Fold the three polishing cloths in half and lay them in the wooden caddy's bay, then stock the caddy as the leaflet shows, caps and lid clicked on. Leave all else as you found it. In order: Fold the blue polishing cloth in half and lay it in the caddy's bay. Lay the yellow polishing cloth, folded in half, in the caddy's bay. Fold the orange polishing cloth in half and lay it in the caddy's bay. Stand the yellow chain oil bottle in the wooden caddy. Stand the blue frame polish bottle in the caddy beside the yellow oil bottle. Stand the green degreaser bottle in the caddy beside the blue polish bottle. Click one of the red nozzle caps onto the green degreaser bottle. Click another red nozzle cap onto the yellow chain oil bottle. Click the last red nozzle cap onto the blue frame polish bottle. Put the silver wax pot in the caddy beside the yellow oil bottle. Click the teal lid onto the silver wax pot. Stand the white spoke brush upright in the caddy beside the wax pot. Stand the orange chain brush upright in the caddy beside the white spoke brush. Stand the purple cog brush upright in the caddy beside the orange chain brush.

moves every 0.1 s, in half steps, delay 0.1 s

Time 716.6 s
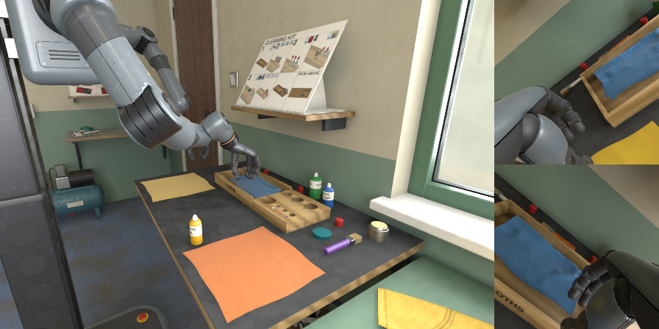C517 R495577473500600500585500552025t517526624i525567625m506567625r486567621e453513372 L444573524500600499416499446029t517476624i526431624m506430624r485430621e389454553

L465516452460464506500
L459516442452452506500e478518510
L457512434443442509500e478516508
L459506424434432511500e474518509
L464500419430420514500e465524511
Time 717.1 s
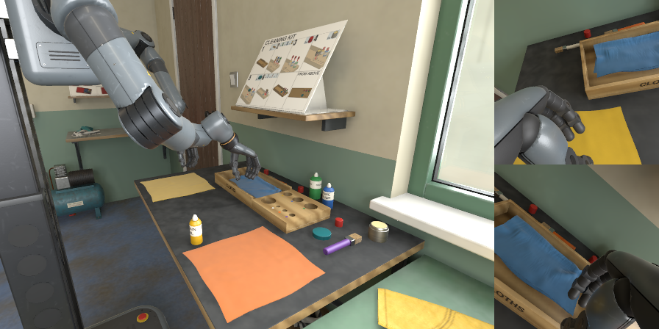C517 R495577473500600500585500552025t517526624i525567625m506567625r486567621e453513372 L434577509503591458444467424029t517476624i526431624m506430624r485430621e385458555

L468492418425410517500e459530510
L479478424422402521500e457524509
L488470430419392526500e453524509
L497466444418386530500e452524506
L506464462415380535500e448522505
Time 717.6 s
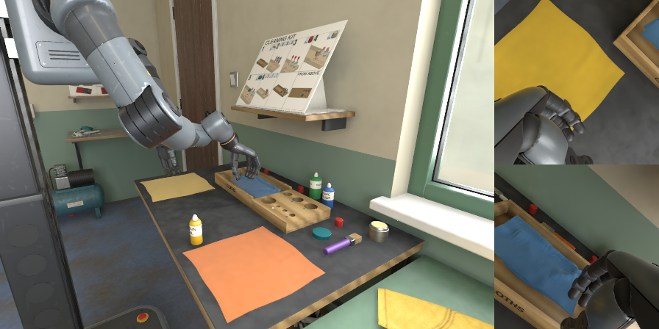C517 R495577473500600500585500552025t517526624i525567625m506567625r486567621e453513372 L428572486547550428519414453029t517476624i526431624m506430624r485430621e374465557

L514464481414374539500e446520505
L520466500414370541500e449518502
L519474518414372541500e445516499
L515482536413372543500e446514497
L510490549416372542500e444512496
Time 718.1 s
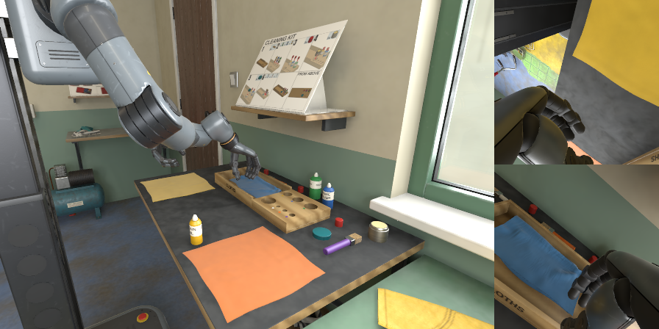C517 R495577473500600500585500552025t517526624i525567625m506567625r486567621e453513372 L434563485590541486539439569029t517476624i526431624m506430624r485430621e359470559

L502498560419374538500e444510494
L491510572423376535500e446508493
L484516576426380532500e449506491
L473520578433386527500e451500492
L465524579442390523500e455500491
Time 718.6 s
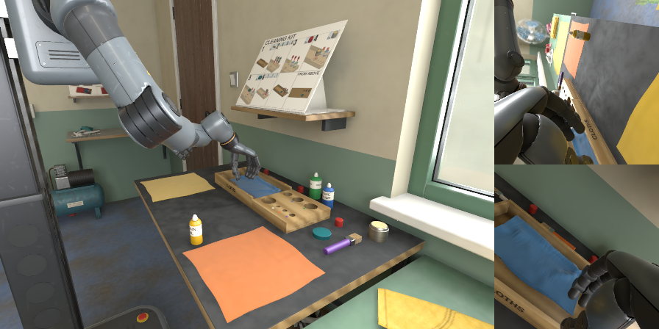C517 R495577473500600500585500552025t517526624i525567625m506567625r486567621e453513372 L432565505550581530442505581029t517476624i526431624m506430624r485430621e345472557

L460526575449396518500e461498492
L453528570456406513500e465494493
L450526565465414513500
L451522557471424510500
L456520546478434508500
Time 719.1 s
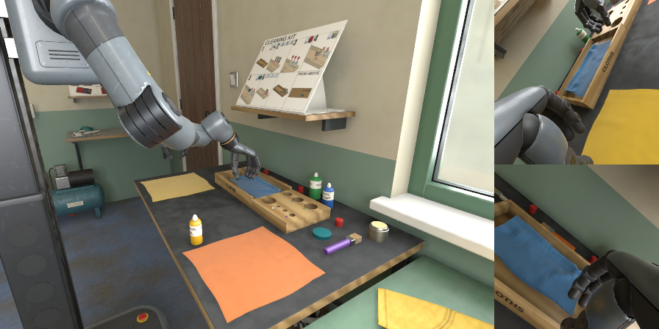C517 R495577473500600500585500552025t517526624i525567625m506567625r486567621e453513372 L420573524509599513401510495029t517476624i526431624m506430624r485430621e334471555

L459518539484446507500
L468512528489460504500
L477508520493472503500e496496499
L486504509498486502500e502494502
hold
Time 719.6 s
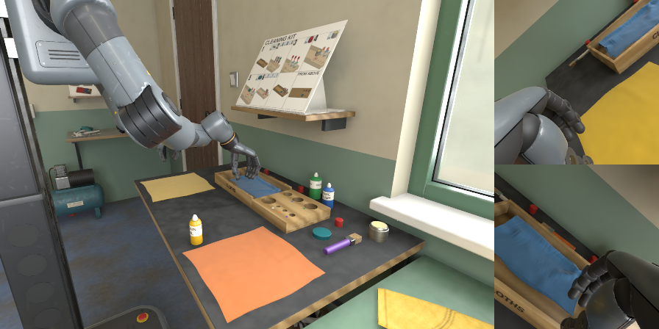C517 R495577473500600500585500552025t517526624i525567625m506567625r486567621e453513372 L410577533500600500414500450029t517476624i526431624m506430624r485430621e330470554

hold
L500500500500500500500
hold
R493500503t500497500i500503500m500503500r500503500 L500502500t500503500i500496500m500497500r500497500
R469502512t500492500i501508500m500509500r499508500 L500504500t500509500i501491500m500491500r499491500
R443504521t500487500i501513500m500514500r499512500 L500504500t500514500i501486500m500486500r499487500
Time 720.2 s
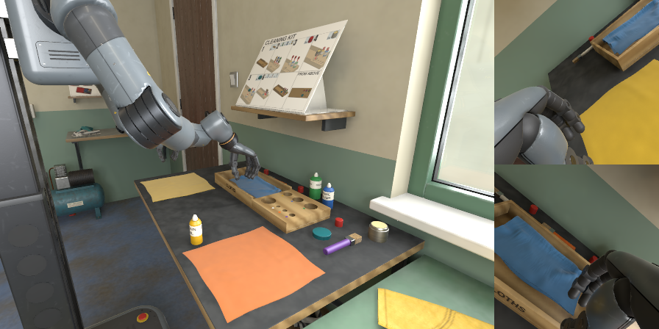C517 R494577473500600500585500552028t517525624i526569625m506569625r485569621e453514373 L409577534500600500415500448032t517478624i526429625m506429624r485428621e330469554

R434506523t500484500i502516500m500516500r499514500e481516514 L500506500t500517500i502484500m500483500r499485500
R432506525t500484500i501515500m500515500r499515500e482514517 L500506500i501488500r499488500
R434506525r499511500 L500506500
R434506525 L500506498500500502500
R434506523 L500506498i500499500
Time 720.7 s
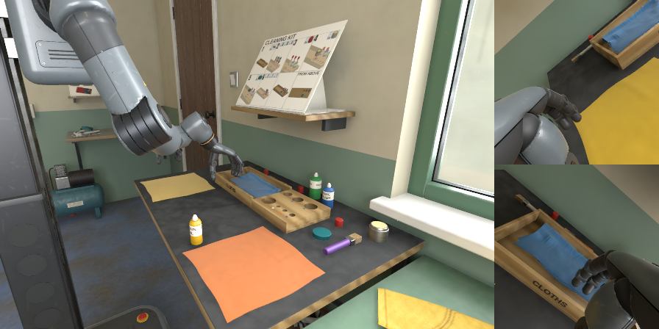C517 R475579480500600500585500552069t517504624i527589625m506590625r484589621e448518377 L409579534500600500415500448069t516496624i527411625m506410624r484410621e330471554

R434506525 L500506500
R434506523 L500506500
R432506523e476514526 L500506500
R434506525e478512526 L500506500
R435506525e476512528 L500508500
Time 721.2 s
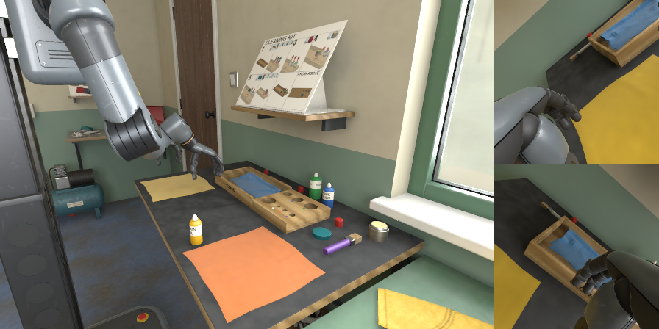C517 R457580487501600500585499552071t517503624i527590625m506590625r484590621e440523383 L409581534500600500415500448070t516497624i528410625m506410624r484410621e331472554

R438508522 L500510500
R443510519500500502500 L500510500500498500500
R452514516 L500514500
R461518512 L500518500
R468522508 L500522498
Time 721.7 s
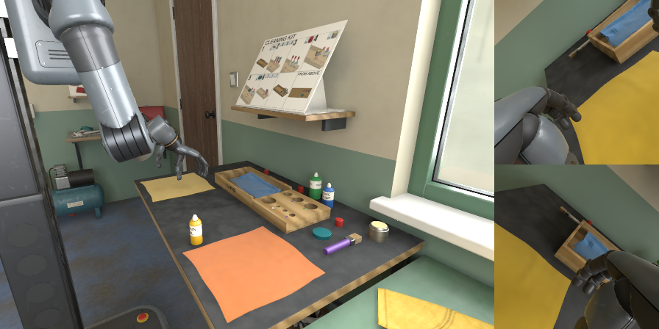C517 R442583493500600500585500552071t517503624i527590625m506590625r484590621e433526390 L409584534500600500415499447070t516497624i528410625m506410624r484410621e331474553

R474526505 L500524500
R477528503 L500526500
R477528503 L500526500
R479528504 L500526500
R481524504 L500524498
